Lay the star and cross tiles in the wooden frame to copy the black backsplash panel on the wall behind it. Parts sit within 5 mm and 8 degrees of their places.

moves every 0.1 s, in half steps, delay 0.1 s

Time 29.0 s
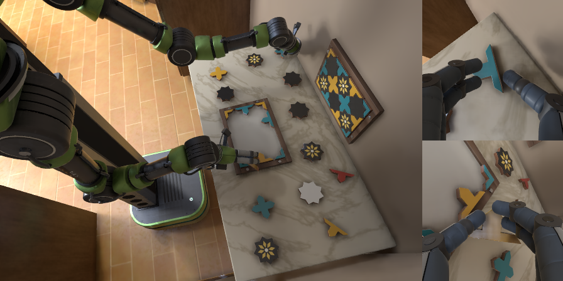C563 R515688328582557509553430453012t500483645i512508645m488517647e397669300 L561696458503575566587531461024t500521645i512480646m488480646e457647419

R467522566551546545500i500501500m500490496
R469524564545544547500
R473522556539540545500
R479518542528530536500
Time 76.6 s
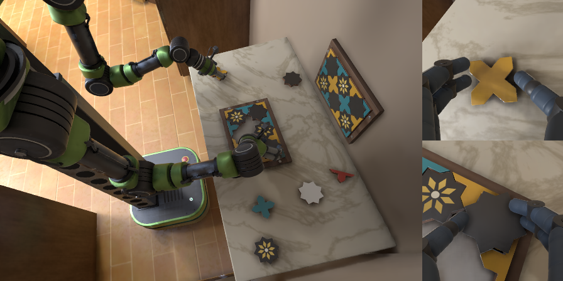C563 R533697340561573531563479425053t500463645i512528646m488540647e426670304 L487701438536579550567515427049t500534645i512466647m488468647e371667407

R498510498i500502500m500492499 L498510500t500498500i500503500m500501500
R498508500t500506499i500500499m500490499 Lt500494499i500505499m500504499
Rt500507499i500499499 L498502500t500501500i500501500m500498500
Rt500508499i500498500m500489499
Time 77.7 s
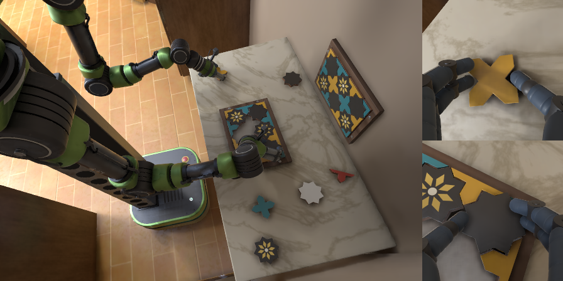C563 R534699340561573531563478425054t500463646i512528646m488540647e426670304 L487703438536579550567515427039t500528645i512472646m488473646e371667407

Rt500497500i500504500m500503500 Lt500496500i500504500m500500501
Rt500496500i500505500m500504500 L498500500t500501500m500499500
Ri500511501 Lt500489497i500506499m500509498
Rm500500499 Lt500479492i500514496m500519494
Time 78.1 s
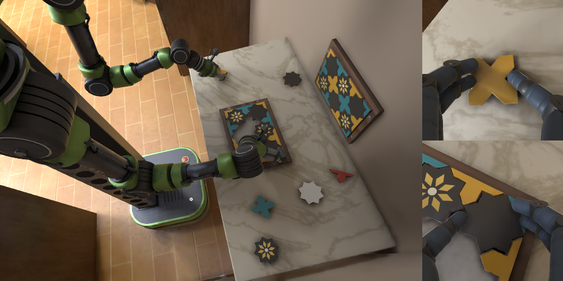C563 R534699340561573531563478425061t500459646i512532646m488543647e426670304 L487703438536579550567515427035t500527645i512476646m488473647e371667407

Rm500497500 Lt500473489i500518494m500524492
Lt500483493i500510496m500521493
Ri500502500 L498498500t500491497i500500501m500518495
R498494500 L498492500t500498501i500491504m500514497
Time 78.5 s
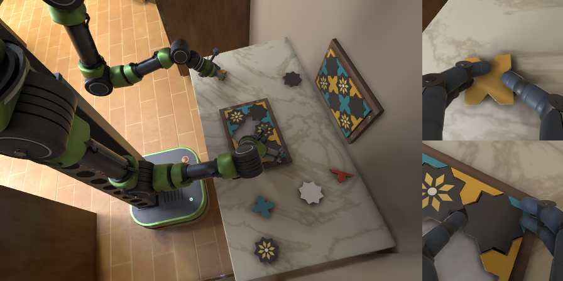C563 R534699340561573531563478425066t500458646i512540647m488542647e426670304 L487703438536579550567515427021t500519643i512491641m488471647e371667407

R498488498 L500482498t500500502i500490504m500512498
R498480492500504500500 L502468494502504500500t500500501i500492502m500511498
R496474480500510500500 L506458484502510500500t500499500i500495501m500509498
R491468452502526502500 L515454460502524500500i500496500m500507498
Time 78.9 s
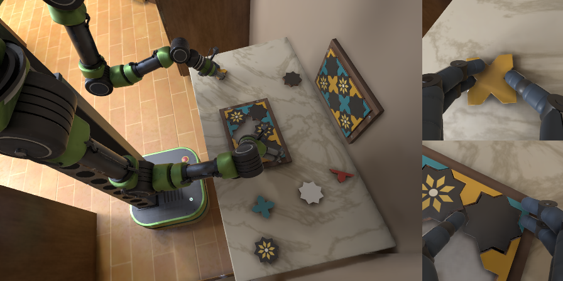C563 R534697340562573530562478425066t500458646i512541647m488541647e425670304 L487700437537579550566516426029t500524645i512481645m488473647e371667408

R485464420502542502500 L525454432502540502500
R482462384504562502500 L539456403504558502500i500499500m500508498
R478466360504574504500 L546460383506572502500t500494498i500502500m500510497
R478474346506582504500 L552468373506580502500t500491498i500504500m500512497
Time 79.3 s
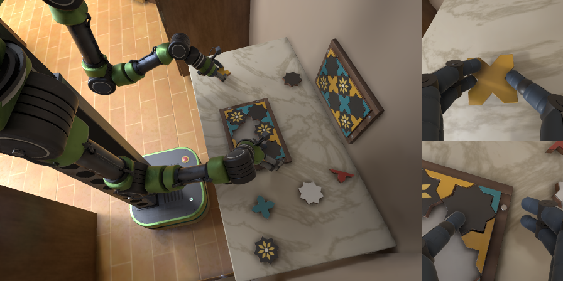C563 R531691324566574513539481410066t500458646i512541647m488541647e417671304 L493692425548578540544518412031t500525645i512479645m488474647e376669411

R478482344506584502500 L552478369506582502500t500490497i500505499m500513496
R478492342504586502500 L554488369506584502500
R478502342504586502500 L554498369506584502500t500492498m500511497
R478512340504586500500 L556506369506584500500t500494498i500499500m500511497
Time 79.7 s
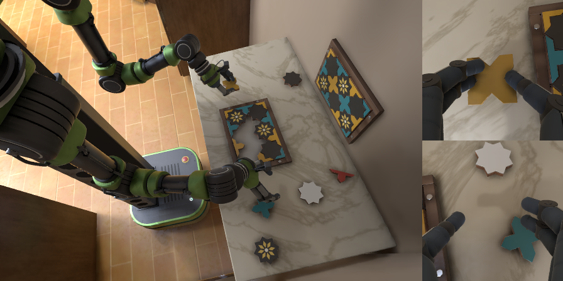C563 R528689296563575482491485402066t500458646i512541647m488541647e410670305 L502689401561578516497523403028t500523645i512483645m488473647e390670412

R480520342504586498500 L556516369504582498500t500495499
R480526350504582498500 L552522377504578498500t500496499i500498501m500510498
R482532364504574498500 L546526389504570498500
R487528394502556498500 L537524415502554498500m500510497
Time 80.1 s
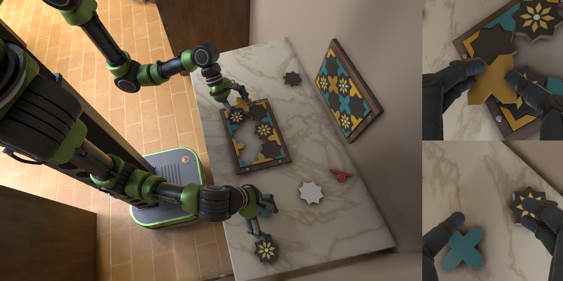C563 R525692271550576459449488415066t500458646i512541647m488541647e409670306 L511691381563577492457526414029t500524645i512482645m488473647e402670411

R491522428500540498500 L523518442502538498500t500495499
R493510462 L512510470500520500500
R496502486500510500500 Lt500496499i500499500m500508498
Lt500498500i500497501m500507499
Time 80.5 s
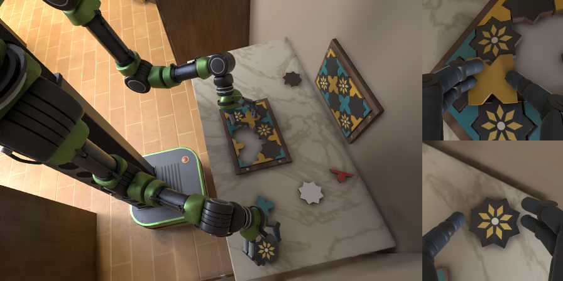C563 R523696255537577448427490433066t500458646i512541647m488541647e411670306 L517695368559577476435528429029t500524645i512481645m488474647e413669409

Lt500499500i500496501m500506499
R498500500 Lm500507498
R498502500t500497500i500503500m500503500
R498512500 L494502500m500506498
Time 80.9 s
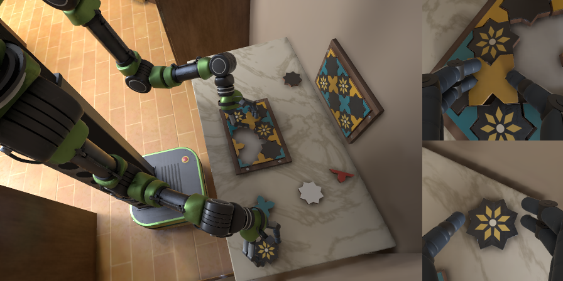C563 R523696255537577447426490433066t500458646i512541647m488541647e411670306 L517695368559577476435527429032t500525646i512478646m488474647e413669409

R498522502i500502500 L492506500500498500500t500496499i500500499
R498530502 L492512500t500495499i500501500
R498528502 L496514500m500507498
R498522500 L498514500i500501500
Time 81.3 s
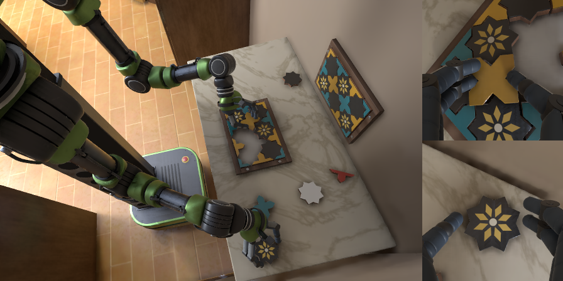C563 R523700255537577447426489433071t500455646i512543647m488544647e411670306 L516696368559577476436527428032t500525646i512478646m488474647e412669409

R498516500 L498514502m500508498
R498510500 L498510502
L498506502
hold
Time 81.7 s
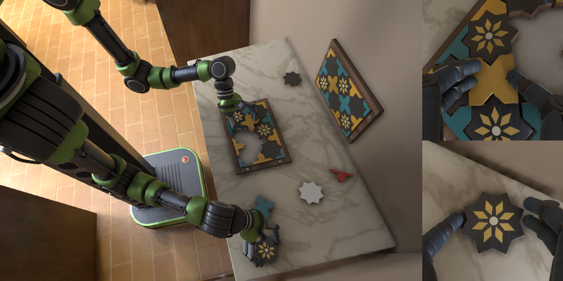C563 R523703255537577447426490433071t500456645i512543647m488544647e410670306 L516699368559577476436527428031t500525646i512479646m488474647e411669409

hold
Rt500504500i500496500m500496500 Lt500497499m500505499
Rt500505500i500495500m500495500 L498500500t500499500m500502500
Lt500501500i500499500m500499500
Rt500505500i500495500m500495500 Lt500502500i500497500m500498500
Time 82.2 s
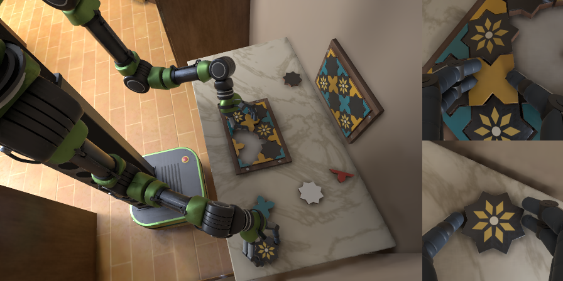C563 R523703255537577448426490433066t500458645i512540647m488541647e410670306 L516699368559577476436527428032t500525646i512479646m488474647e411669409

Rt500505500i500495500m500495500 Lt500504500i500496500m500496500
Rt500505500m500495500
Rt500506499i500496499m500496499 Lm500497500
Rt500518497i500488498m500487498 Li500499500
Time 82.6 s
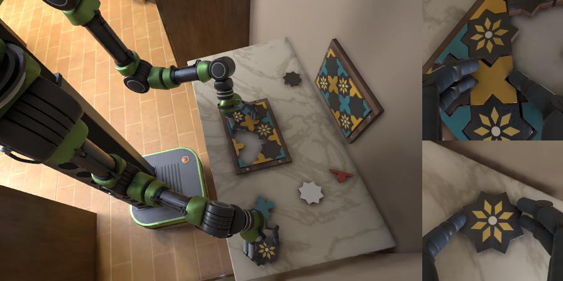C563 R523703255537577448426490433060t500460646i512535647m488538647e410670306 L516699368559577476436527428039t500529646i512475646m488471647e411669409

Rt500529492i500480495m500478495 Li500498500m500501500
R498494500t500527493m500476495 L498490500i500497501
R498486500498500500500t500521495i500490498m500476496 L498482500
R498476500t500511498i500501501m500478497 L498472500
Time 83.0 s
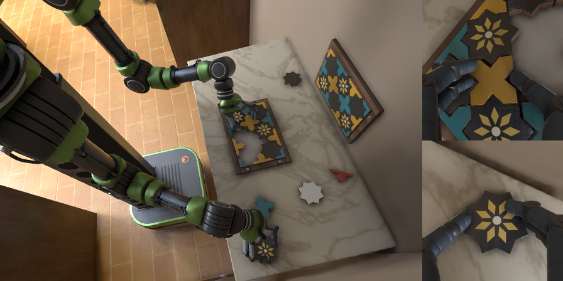C563 R522703255537577447426489433044t500468644i512517642m488543647e410670306 L516699368559577476436527428040t500530646i512473646m488471647e411669409

R498470500t500506500i500507503m500481498 L498468500i500499500
R498468502t500503501i500509503m500484499 L498474500
R498472502t500502500i500509502m500486499
R498482502t500502500i500507501m500488499
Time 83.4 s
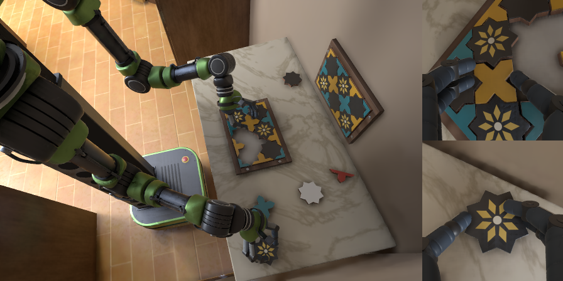C563 R522698255537576447426489433050t500465645i512523645m488541647e411670306 L516694368559577476436527428041t500530646i512472647m488471647e412669409

R498488500t500502500i500505501m500490499
Ri500504501m500491499
hold
Ri500501500m500491499
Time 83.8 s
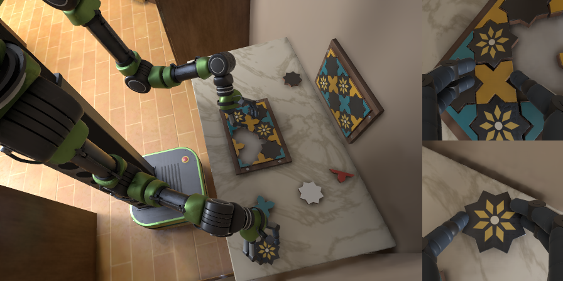C563 R522697255537576447426489433055t500463646i512530647m488539647e411670306 L516694368559577476436527428041t500530646i512472647m488471647e413669409

Rt500505499i500499499m500489498
Rt500506499
R498498504t500507499i500498500 L500498504500498500500t500504500i500496500m500497500
R496494514500496500500t500508499m500489499 L508494514498494500500t500512500i500488500m500488500
R494486532500490502500 L520488528496490500500t500515500i500485500m500485500
R489476564498482502500i500499500m500490499 L545478551494480500500
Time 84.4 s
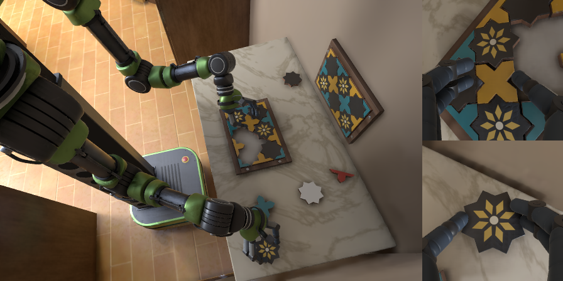C563 R522696257537576447427489432054t500463646i512528646m488539647e410670306 L517693369560577477437527427054t500536646i512465647m488465647e413669409

R487468596496474502500t500507499m500490499 L567470577492470500500
R484466624496468504500t500506499i500501500m500491499 L585470599490460500500
R480468638496464504500t500505499i500502500 L598476611490454500500
R480474644496460504500t500504500m500492499 L602486617490452500500
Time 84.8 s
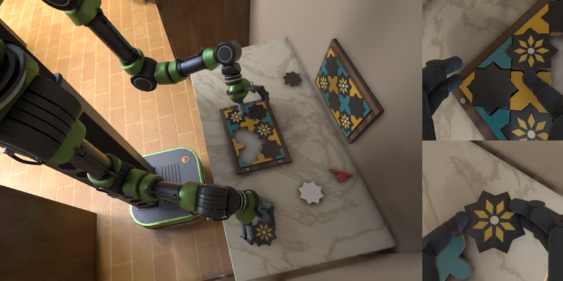C563 R521691274544576452439486422054t500463645i512528646m488539647e404670306 L530689383563576484452523415071t500545646i512457647m488456647e422667411

R480482644496460502500 L604494617490452498500
R480492646496460504500t500506500i500499500m500489499 L604508619490452498500
R480500646496460502500t500508499i500498500m500488499 L604520617490454496500
R480508646496458502500t500509498 L598530611490456496500
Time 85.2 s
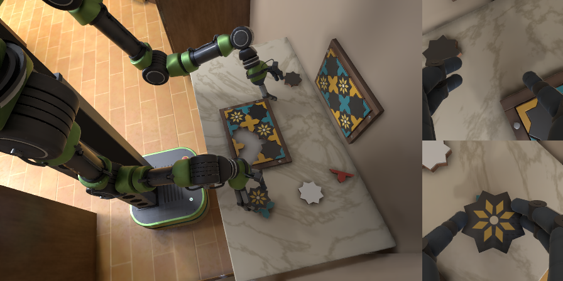C563 R518689300552576461460482410054t500462646i512529646m488539647e398669302 L549689404565576498478516404071t500545646i512457647m488456647e433663416

R480516644496458502500m500490499 L587536599492460496500
R482524636496462502500t500507499 L567532575494468496500
R484528624496466502500t500504500i500501500m500491499 L545524551496478496500
R487524596496474502500i500502500 L522512526
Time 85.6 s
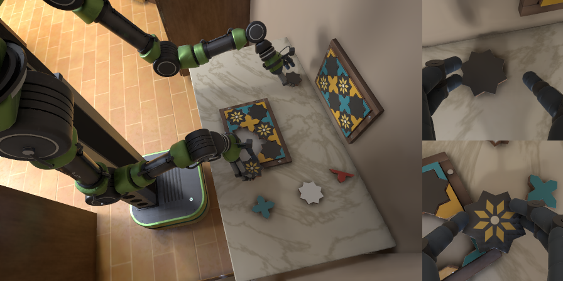C563 R515692325560575472482479404053t500463645i512528646m488539647e399669297 L564695420566575509501511401071t500545646i512457647m488456647e442658420

R489518566498480500500t500503500i500503500m500492499
R492510534t500504500i500502500 L500500502
Rt500506499i500500499m500489498
Rt500509498i500497499m500488498
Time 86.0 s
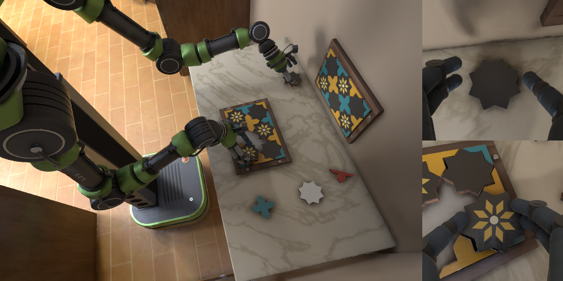C563 R513695336562575477492477403055t500462646i512530646m488539647e401669296 L566696423566574511504511401071t500545646i512457647m488456647e443658420

Rt500510498i500496499m500487498 L498498498
Ri500497500
Rt500508499i500499500m500489499
hold
Rt500506500i500502501m500490499
Rt500505500m500491499 L498498498
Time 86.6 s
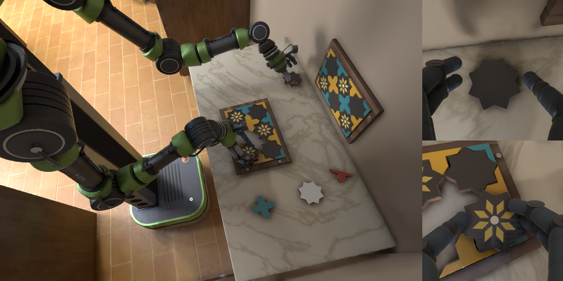C563 R513695336562575478493477403054t500463646i512528646m488539647e401669296 L566696422566574511504511401071t500545646i512457647m488456647e443658420

Ri500502501
Rt500505499i500502500
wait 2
R500502500m500490499 L498510500500498500500
R500506502500500502500t500507499i500498499m500488498 L500522500
R500512502t500508499 L500530498
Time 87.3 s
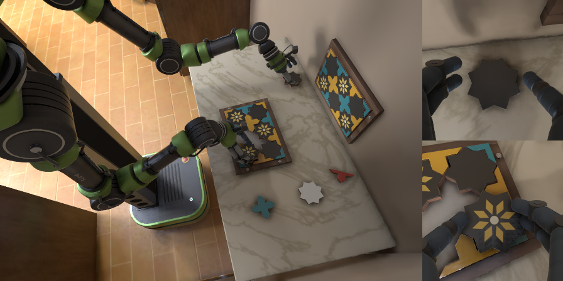C563 R513696336562575478493477403054t500463645i512529646m488539647e401669296 L566698422566574511505511401071t500545646i512457647m488456647e443658420

R498514500i500498500m500488498 L500528498
R498516500m500489499 L498522500
R498514500m500490499 L498516500
R498510500t500507499
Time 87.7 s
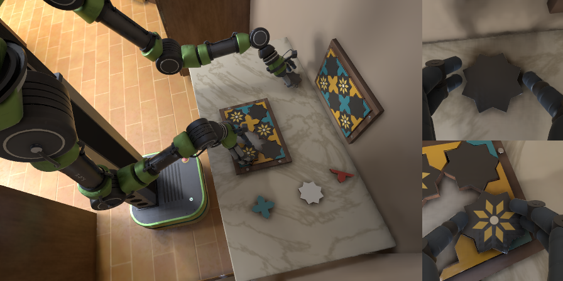C563 R514699336561576478493477403053t500463645i512527646m488539647e401669296 L566702422566574512505511401071t500545646i512457647m488456647e443658420

R498506500i500501500m500490499 L498504500
Rt500505500m500491499
R498502500i500502500
R498500500
Rt500506499
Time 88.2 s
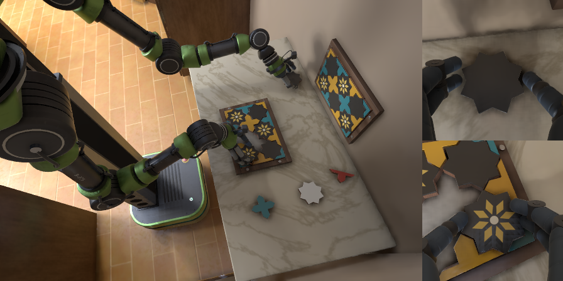C563 R513700336561576478493477403054t500463646i512529646m488539647e401669296 L566703422566574511505511401071t500545646i512457647m488456647e443658420

Rt500507499i500499500m500490499
Rt500506499m500492499 Lt500496500i500504500m500504500
Rt500502500i500499500m500497500 Li500505500
Rt500499500i500501500m500501500 Lt500495500m500505500
Rt500497500i500503500m500502500 L498500500t500495500i500505500m500505500
Rt500496500i500505500m500503500 Lt500495500i500505500m500505500
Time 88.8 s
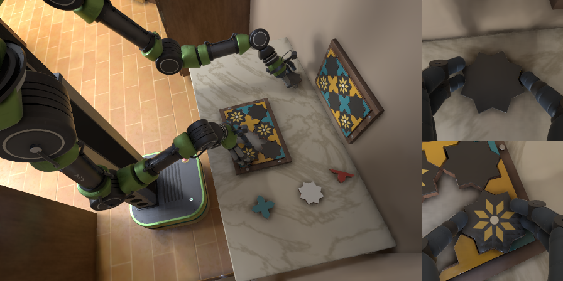C563 R513700336561576478493477403056t500462646i512529646m488541647e401669296 L566703422566574511505511401063t500541646i512461647m488460647e443658420

Rt500495500i500506500m500504500 Lt500495500m500500499
Rt500495500m500502500 L498500500t500495499i500504499m500504499
Rt500495500m500499500 Lt500482497i500512498m500514498
Lt500472492i500520495m500524495
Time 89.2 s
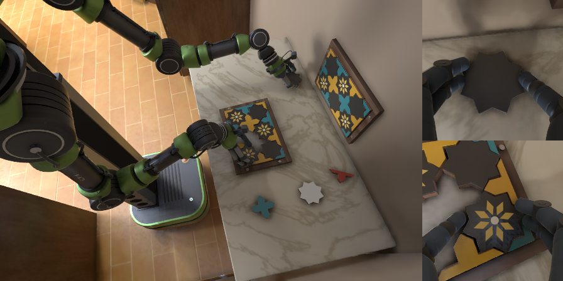C563 R513699336561576478493477403063t500459645i512534646m488543647e400669296 L566703422566574511505511401058t500539645i512466646m488461646e443658420

Rt500496500 Lm500525495
Lt500478495i500511498m500525496
R498496500t500496500 L498490500t500488498i500499501m500521497
R498490498 L498480500t500494500i500493503m500518498
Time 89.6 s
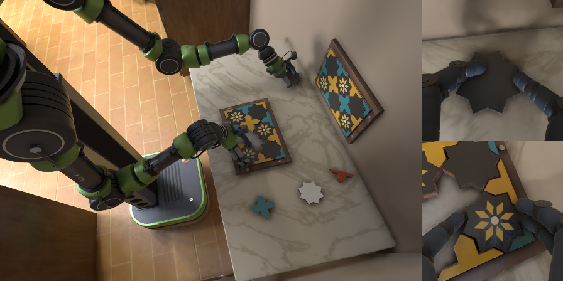C563 R513699336561576478493477403065t500456645i512535646m488542647e400669296 L566703422566574512505511401044t500532644i512484643m488457647e443658420

R500478494 L494466496t500496500i500490502m500516498
R502468482502502500500t500502501i500505501 L488458486500498500500t500498500i500491502m500514499
R507460458502508500500t500503500i500506500 L470454464502494500500t500498500i500493501m500512499
R513456430504512500500t500503500 L451456443504488500500t500498500i500495501m500510499
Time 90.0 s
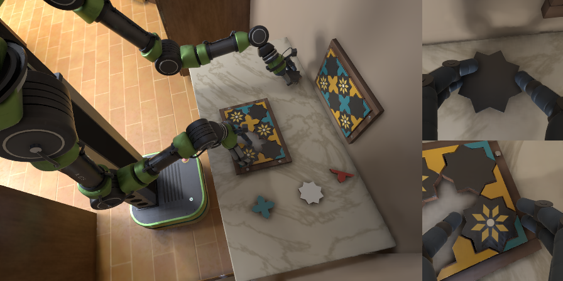C563 R514695333561576478492478403067t500456646i512538646m488542647e401669297 L564697420566574513506511401052t500536645i512473645m488460647e440659418

R519458400504518500500i500503500 L431460417504484500500i500496501
R522468380506520502500t500501500 L417462401506482500500i500499500
R524486368506522502500 L408468391506480500500t500494499i500501500m500512499
R526502366506522502500 L406474389506478500500t500493499i500502500m500513499
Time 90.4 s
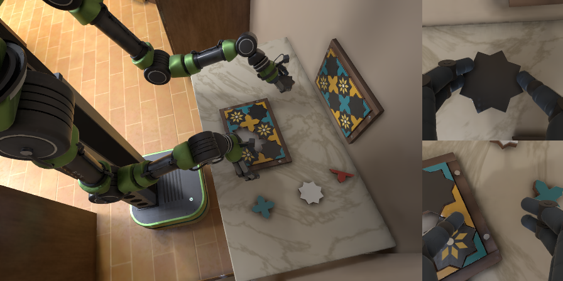C563 R518689314558578474481482404067t500457646i512541646m488542647e401669302 L550690404564574522517515402054t500537646i512471646m488461647e428665411

R524520372504522500500 L408482389504478500500t500492499i500502500
R522532384504520500500 L408490389504478502500m500511499
R517534412502516500500 L406498389504480502500t500493499m500510499
R511526440502512500500 L406504389506480502500t500494499i500499500
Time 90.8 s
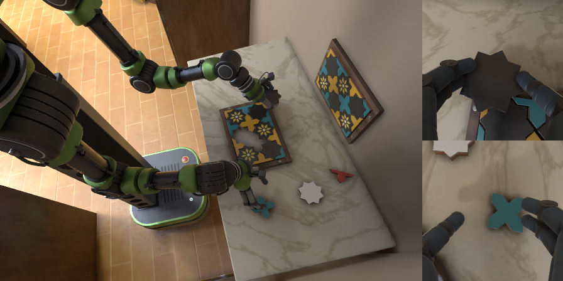C563 R522694293554579470470485406067t500457646i512541646m488542647e404670305 L534688385559574533529518406053t500537645i512472646m488461647e416668406

R504514470 L406510389506480502500t500495499m500509499
R500506488 L408516391504478502500i500498500
L413522399504480502500
L421526409504482502500t500494500i500499500m500510499
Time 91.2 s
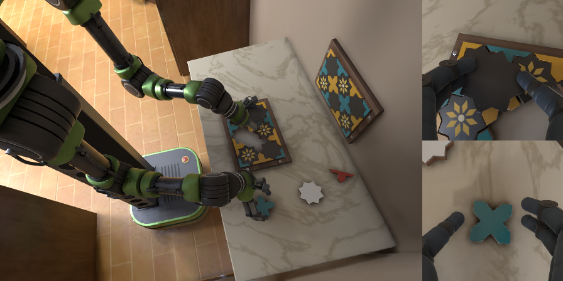C563 R523696289553579469467485407067t500457646i512541646m488542647e405670306 L518691365554573542541522411054t500537645i512471646m488461647e411669402

L439522429502486502500t500493500i500501500m500512499
L457516451502490502500t500492499i500502500m500512498
L478508476
L490504492m500510499
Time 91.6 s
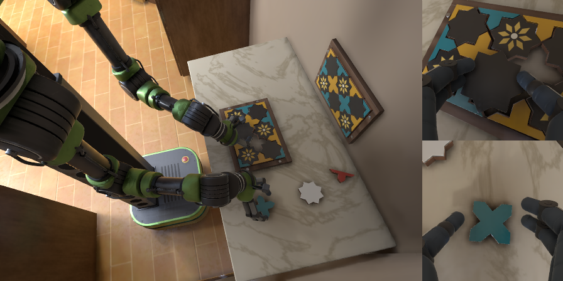C563 R523696289553579469467485407067t500457646i512541646m488542647e405670306 L510695355550572547547524415053t500537646i512472646m488461647e410669399

L496500498498500500500t500493499
Lt500495499i500499500m500509499
Lt500496500i500498500m500509499
L498498502m500508499
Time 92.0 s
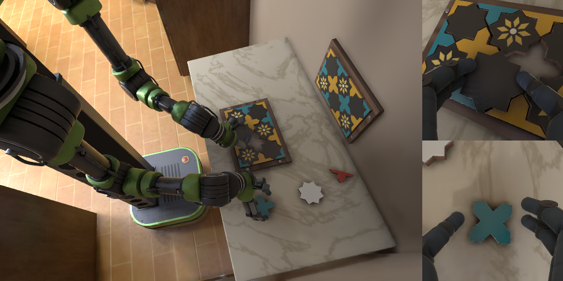C563 R523696289553579469467485407067t500457646i512541646m488542647e405670306 L509695355550573547547523415054t500538646i512471646m488461647e410669399

Lm500509499
L498498504t500493499i500501500m500511498
Lt500492499i500502500m500512499
L498498504t500491499
Lt500492499m500510499
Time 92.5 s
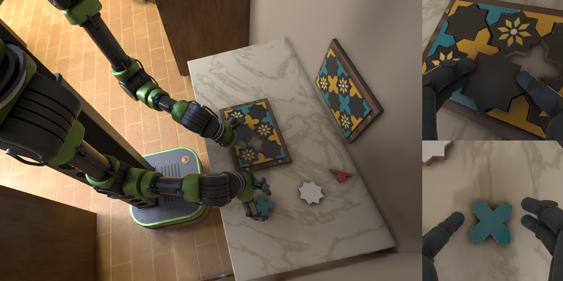C563 R523696289553579469467485407067t500457646i512541646m488542647e405670306 L509695355550573547547523415053t500537646i512472646m488461647e410669400

Lt500493499
Lt500495499i500499500m500509499
Lt500496499i500498500m500508499
R498504502t500508500i500492500m500492500 L498502500i500497500
R498516500t500504499i500497500m500497499 L498506498i500498500
R498526500t500514498i500489499m500489499 L496510498498500498500t500493499i500501500m500511498
R498530500t500505500i500495500m500495500 L496514500t500491499i500503500m500513498
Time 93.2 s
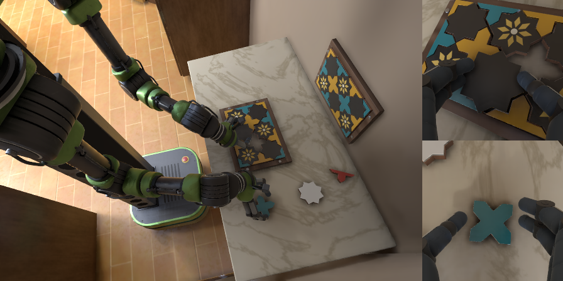C563 R523698289553579469467485407057t500462645i512537646m488537647e405670306 L509696355550573547547523415055t500538645i512470646m488461647e410669400

R496526502t500504500i500495500m500495500 L496516502t500490499i500504500m500513498
R498518502t500508499i500493499m500493499 L498516502m500512499
R498512502t500519495i500486497m500486497 L498512500t500492499i500501500m500511499
Rt500499500i500500501m500500501 L498508500t500494500i500498500m500509499
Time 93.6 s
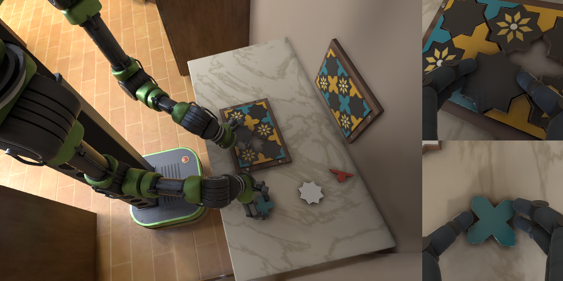C563 R523702289553579469467485407040t500472644i512529646m488529646e404670306 L509698355550573546547522414052t500537645i512474646m488461647e409669400

R498502500t500492502m500504501 L498504500t500496500i500497500m500509499
R498502500t500489503m500504501 Lt500497500i500496500m500508499
Rt500495501
Rt500496501m500501500
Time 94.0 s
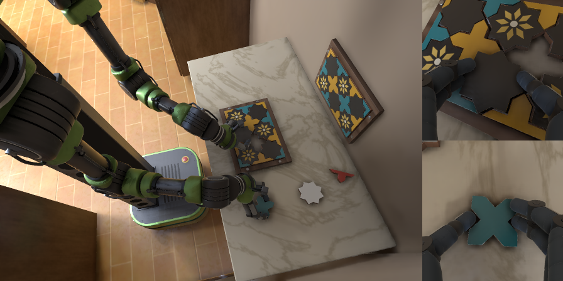C563 R523703289553579469467485407043t500470645i512530647m488531647e404670306 L509699355550573546547522414054t500537646i512471646m488461647e409669400

Rt500496501 Lt500493499i500502500m500512498
Rt500495501 Lt500491498i500504499m500513498
Rt500503501i500494500m500495500 Lt500495500i500502500m500507500
Rt500504501 Lt500501500i500498500m500500501
Rt500505500i500494500m500495500 Lt500502500i500496500m500498500
Rt500505500i500496500m500495500 Lt500503500i500495500m500497500
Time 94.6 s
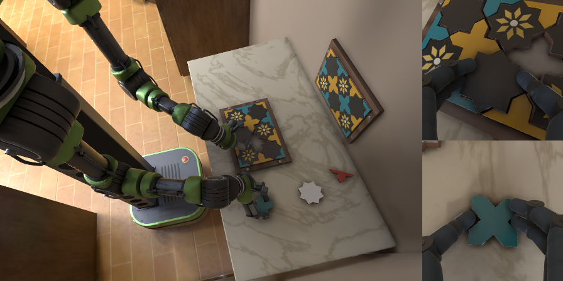C563 R523703289553579469467485407038t500472646i512526647m488528647e404670306 L509699355550573546547522414055t500538646i512471646m488460647e409669400

Rt500506498i500495499m500496499 Lt500504500i500494500m500496499
Rt500515495i500489497m500489497 Lm500496500
Rt500522491i500485494m500483494 Li500495500
Rt500515495i500490497m500485496 Li500493501m500501500
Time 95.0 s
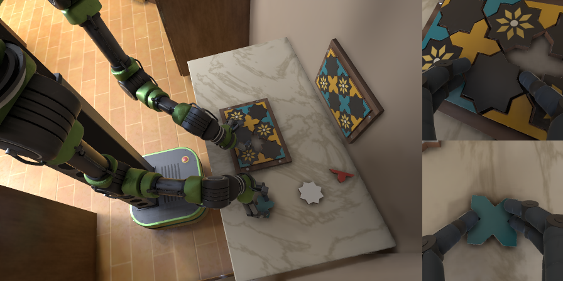C563 R523703289553579469467485407031t500475645i512520646m488527647e404670306 L509700355550573546547522414063t500541646i512466646m488457647e409669400

R498494500t500509498i500498500m500487497 Lm500503500
R498486500t500504500i500504502m500488498 L498492500
R498474504t500500501i500507502m500491498 L498484504
R498460510i500506502 L498472512
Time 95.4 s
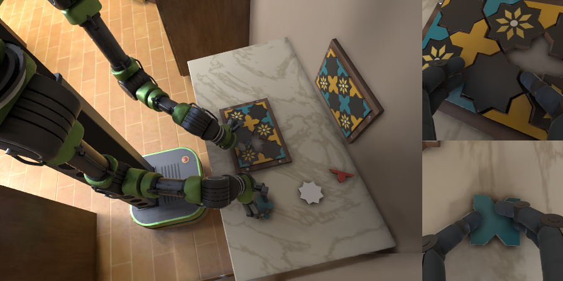C563 R523702289553579468467485407025t500478644i512513644m488528647e404670306 L509699355550573546547522414066t500542646i512460647m488458647e409669400

R498452530t500501500i500505501m500493498 L496460534498498500500
R497448556500502500500t500501500i500503501m500493499 L495446564496496500500
R495450586t500502499m500492498 L493436598496494498500
R496454612502504500500t500504499i500499500 L490432626494492498500
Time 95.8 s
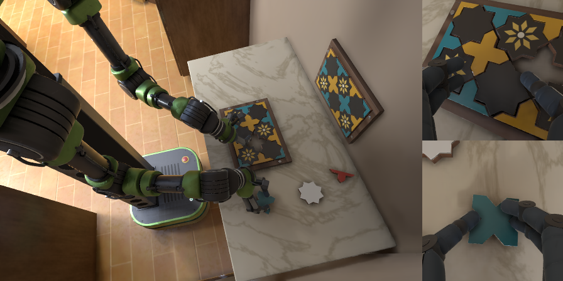C563 R523694295552579468467485407030t500476645i512519646m488527647e405670304 L509692362550574546548521415066t500542646i512459647m488458647e406670404

R494464628502504498500t500505498m500492498 L488434644494492498500
R494476636504504498500t500507498i500497499m500491498 L488442652494490498500
R494490638504504498500t500508498i500497499m500490498 L490456654494490498500
R496504636m500489497 L490470654494490498500
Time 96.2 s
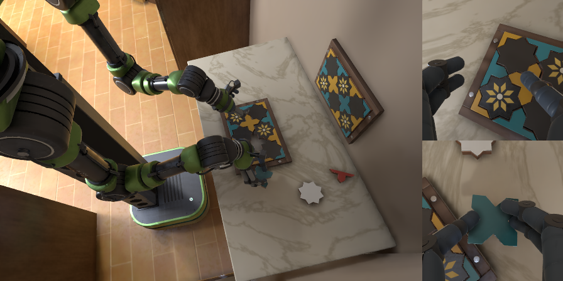C563 R522689317552579467464486408029t500476645i512517645m488527647e408670301 L507681387548575545552516416066t500542646i512459647m488458647e399671411

R496516632502504500500 L490484648494490496500
R494526624502504500500t500506499m500490498 L490496638494492496500
R493528604t500504499i500502500m500492498 L490504614496492496500
R495524574504502498500t500501500i500504501m500494499 L491506584498494498500
